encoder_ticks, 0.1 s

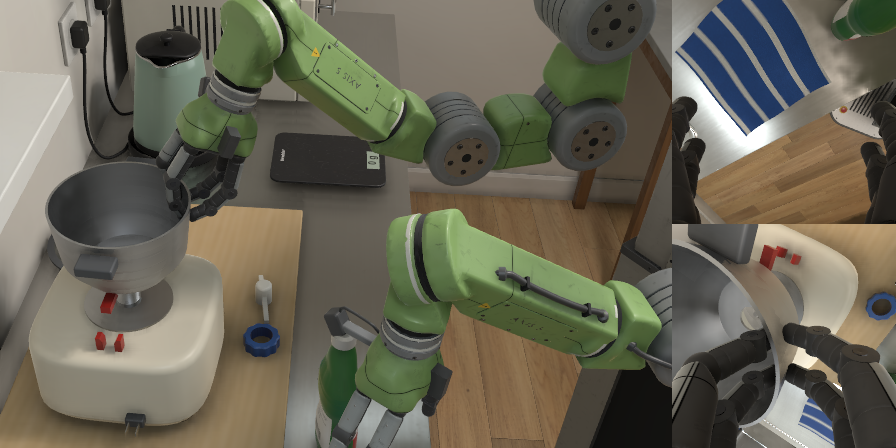R joints 23 -7 81 57 128 140 -60, 548 -388 286, 36 -13 -92, -89 25 -38, 0, tips 18 -8 146, 18 6 146, -18 6 146, -18 -7 146. L joints -26 3 65 52 116 153 162, 519 -16 198, 8 -4 -100, -94 -34 -7, 126, tips 18 74 147, 18 -74 147, -18 -74 147, -18 74 147. Torso joints 818. Base. Camera 921 388 925, -49 -62 -62, -81 58 6
2306,1972,2968,2698,3499,3635,1366,0,18,-8,146,18,6,146,-18,6,146,-18,-7,146,1753,2084,2789,2637,3368,3783,3888,126,18,74,147,18,-74,147,-18,-74,147,-18,74,147,818,0,0,2048

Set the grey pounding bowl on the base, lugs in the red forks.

2307,1965,2965,2714,3507,3629,1374,0,19,21,128,18,-33,116,-18,-31,117,-18,33,115,1753,2084,2789,2637,3368,3783,3888,126,18,74,147,18,-74,147,-18,-74,147,-18,74,147,819,0,0,2048
